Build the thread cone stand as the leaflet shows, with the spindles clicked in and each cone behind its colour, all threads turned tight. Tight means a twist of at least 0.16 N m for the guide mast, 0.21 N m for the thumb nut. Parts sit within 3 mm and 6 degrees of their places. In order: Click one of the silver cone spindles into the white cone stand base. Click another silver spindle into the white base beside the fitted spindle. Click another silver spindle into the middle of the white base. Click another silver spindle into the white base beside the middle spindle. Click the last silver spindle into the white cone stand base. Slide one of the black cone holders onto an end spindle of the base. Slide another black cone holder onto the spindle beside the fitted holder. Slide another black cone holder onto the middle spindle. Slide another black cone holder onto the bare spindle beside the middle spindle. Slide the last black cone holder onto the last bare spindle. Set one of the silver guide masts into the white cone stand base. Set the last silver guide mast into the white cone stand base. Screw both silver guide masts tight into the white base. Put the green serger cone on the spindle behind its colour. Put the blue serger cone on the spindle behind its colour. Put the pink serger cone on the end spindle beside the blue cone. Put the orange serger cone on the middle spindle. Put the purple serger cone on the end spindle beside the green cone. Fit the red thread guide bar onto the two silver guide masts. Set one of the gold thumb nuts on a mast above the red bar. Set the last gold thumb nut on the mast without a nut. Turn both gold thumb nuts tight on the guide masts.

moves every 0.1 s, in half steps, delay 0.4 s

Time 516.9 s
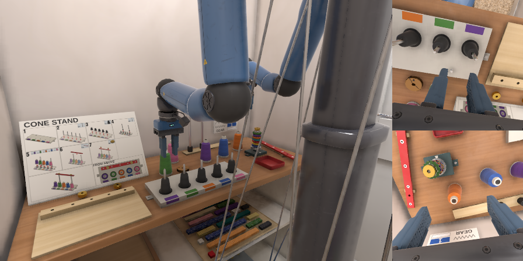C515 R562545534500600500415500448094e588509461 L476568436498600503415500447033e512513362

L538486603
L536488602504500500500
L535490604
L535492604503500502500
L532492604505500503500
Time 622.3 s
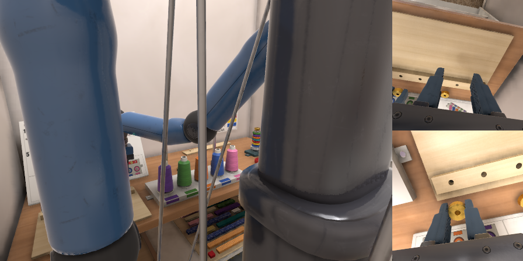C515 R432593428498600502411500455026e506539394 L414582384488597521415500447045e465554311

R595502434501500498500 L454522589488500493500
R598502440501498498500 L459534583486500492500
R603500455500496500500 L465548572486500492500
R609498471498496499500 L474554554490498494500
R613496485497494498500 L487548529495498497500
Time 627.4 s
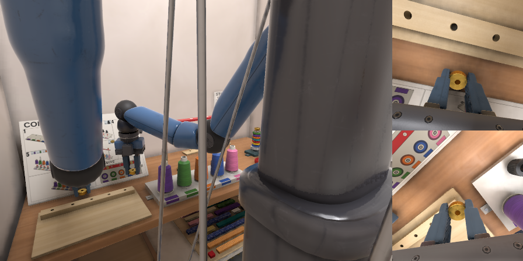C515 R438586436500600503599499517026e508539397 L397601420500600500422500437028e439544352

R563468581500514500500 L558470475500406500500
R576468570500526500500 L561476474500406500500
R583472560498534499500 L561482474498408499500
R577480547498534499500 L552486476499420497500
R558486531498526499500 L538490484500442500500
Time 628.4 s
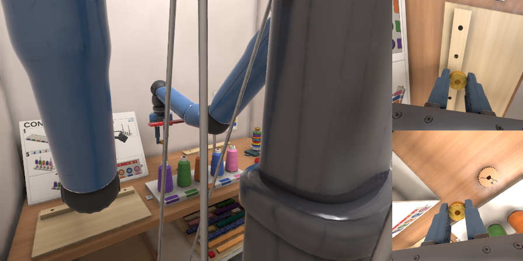C515 R463572473500600500600500503026e515534415 L420588411500600500555500416028e450551340

R500496500 L502496501
R501488498e500490500 L501488498e500490500
R501476498e500476500 L500476500e500476500
R500464500e500464500 L500464500e500464500
R500454500e499458502 L501454498e499460502
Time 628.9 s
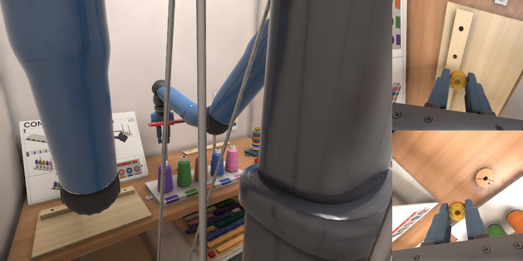C515 R463572473500600500600500502026e515534415 L420587411500600500556500417028e450551340

R501448498e499456502 L501448498e499458502
R501450498e499456502 L500450500e499458502
R500456500e499458502 L500456500e499458502
R500458500e499458502 L500460500e500460500
R500460500e500460500 L500460500e500460500
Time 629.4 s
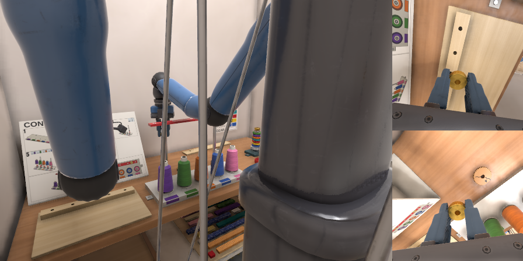C515 R463561473500600501600500502026e514525415 L420577410500600500556500417028e450541340

R500462500e500460500 L500462500e500460500
R501462498e500460500 L500460500e500460500
R501460498e500460500 L501460498e500460500
R500460500e500460500 L501460498e500460500
R500460500e500460500 L500460500e500460500
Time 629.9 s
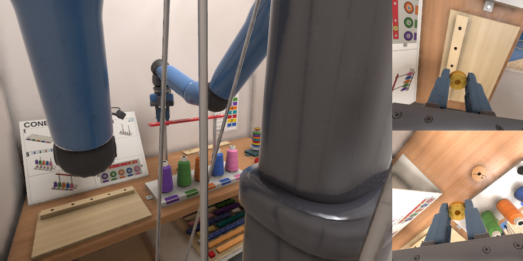C515 R463550473500600500600500502026e514514416 L420566411500600500556500417028e450530340

R500456500e500458500 L500458500e499458502
R501456498e500458500 L500458500e500458500
R501460498e500458500 L501460498e500458500
R501470498e503460499 L501468498e501460498
R500480500e503472499 L500480500e501470498
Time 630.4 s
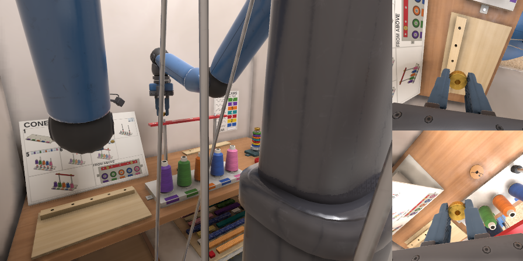C515 R463539473500600500600500502026e514503416 L420554411500600500556500417028e450519340

hold
hold
L500498500
hold
hold
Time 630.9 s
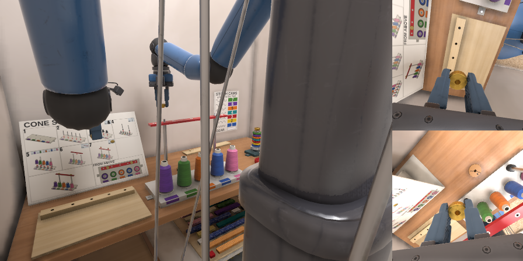C515 R463532473500600500600500502026e515494415 L420548410500600500556500417028e450510340

B500499500
B497495500
B493487500
B488478500
R510496499499500502500 B485471500
B482465500
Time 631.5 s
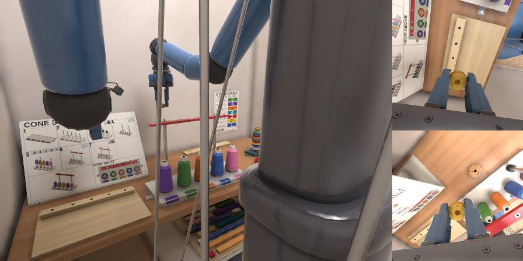C515 R464532473500600500600500502026e515495415 L420548411500600500556500417028e451511340

B479460500
B478457500
B477456499
B478457499
B478460500
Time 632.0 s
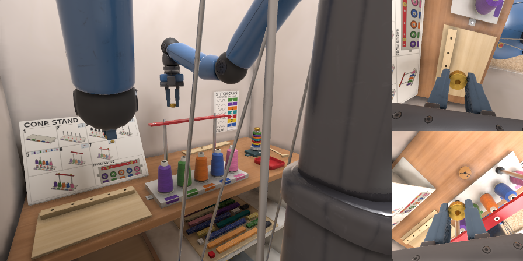C515 R480532474500600500600500502026e534495417 L436548412500600500556500417028e470511341

B480463500
B483467500
B486473500
B490481500
B494489500
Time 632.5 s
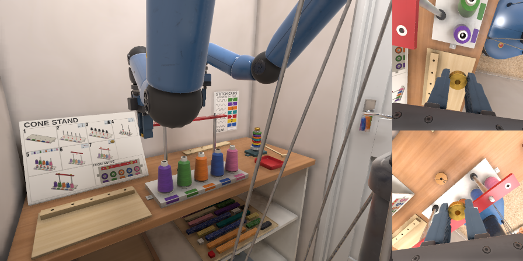C515 R507532476500600500600500502026e560495418 L463548414500600500556500417028e496511343

hold
hold
hold
hold
hold
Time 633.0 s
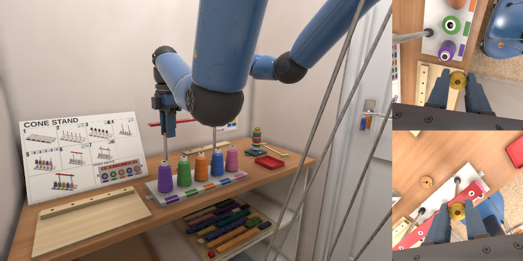C515 R521532477500600500600500502026e571495419 L477547415499600500556500417028e506511344

hold
R508502495500478500500 L504482517508482491500 B500500500
R505504491500456500500 L500464538515460483500
R501506487500446500500 L492448559515444483500
R499510483500446500500 L487440572513434487500
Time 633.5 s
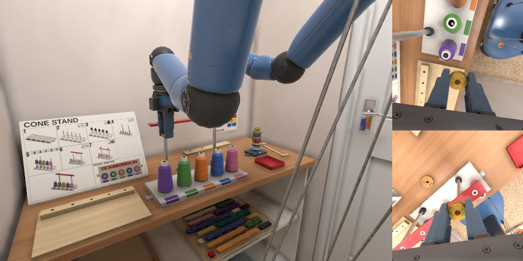C515 R519532477500600500600500502026e570495419 L475548414500600500556500417028e506511344

R501516487500462500500 L485444578506424494500
R502522492500480500500 L485458575496422502500
R502516497 L486482564485426505500
L489504549478432505500
L492520533482452503500
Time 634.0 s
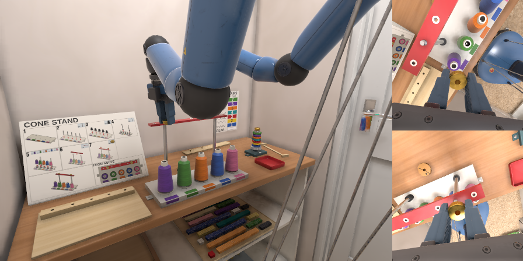C515 R520534474500600500591500542026e572497416 L474536428508599514587499451028e500506355

L494524517488474500500
L497516505496488500500
hold
hold
R503498499
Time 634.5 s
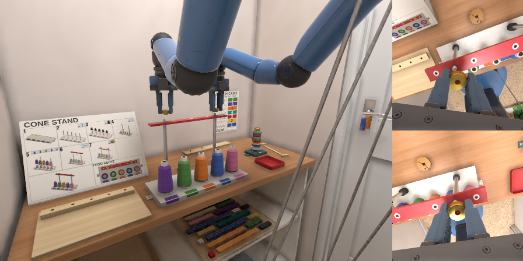C515 R520537473500600500589500546026e572497416 L471535442500600501600500507028e497497370

hold
hold
hold
R500500500
hold
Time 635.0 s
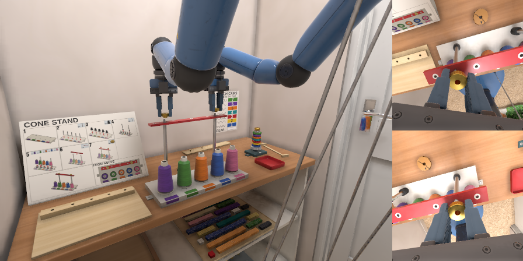C515 R520537473500600500589500546026e572497416 L470537442500600500599500510028e497497370

R502498501
hold
hold
R497500498 L497500498
R492502498 L493502496
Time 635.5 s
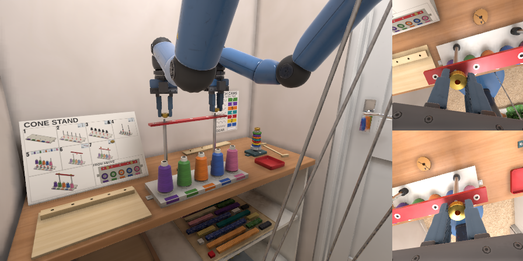C515 R520537473500600500589500546026e572497416 L470537443500600500599500510028e497497370

R494508499 L495508497
R498514499 L498514499
R500516500 L500516500
R500512500 L501514498
R501508498 L501508498
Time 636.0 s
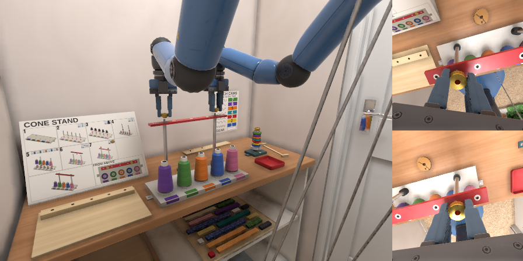C515 R519537473500600500589500546026e572497416 L469537442500600500599500510028e497498369

R500502500
R500502500
hold
R500502500499506502500 L501504498500508500500
R500502500500544500500 L501504498500546500500
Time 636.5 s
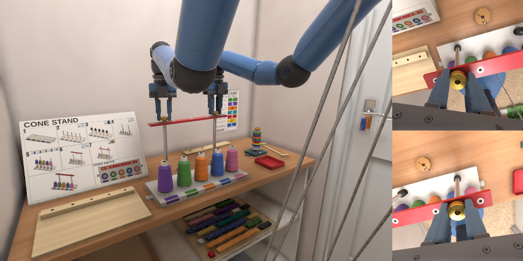C515 R519540473500600500589500546026e572497415 L469540442500600500599500510028e497498369

R500502500500586500500 L500504500500586500500
R500502500500606500500 L500504500500606500500
R500502500500610500500 L501504498500610500500
R500502500500610500500 L501504498500610500500
R500502500500610500500 L500502500500610500500
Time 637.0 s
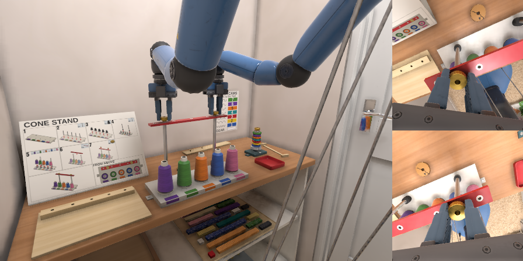C515 R519540473500600500599500515026e572497416 L469540442500600500597500477028e497498369

R500502500500610500500 L499502497500612500500
R500502500500610500500 L499502497500612500500
R500502500500610500500 L500502500500610500500
R500502500500610500500 L500502500500610500500
R500502500500610500500 L500502500500610500500
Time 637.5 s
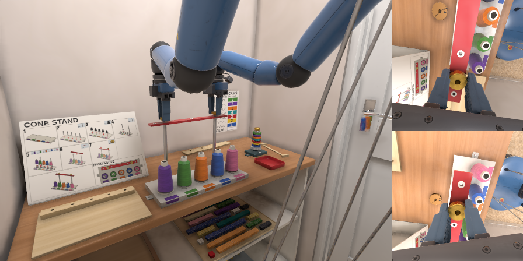C515 R519540473500600500564500423026e572497416 L469540442500600500530500405028e497498369

R500502500500610500500 L500502500500610500500
R500502500500610500500 L500502500500610500500
R500502500500610500500 L500502500500610500500
R500500500500608500500 L500502500500608500500
R500500500498610499500 L500502500500608500500
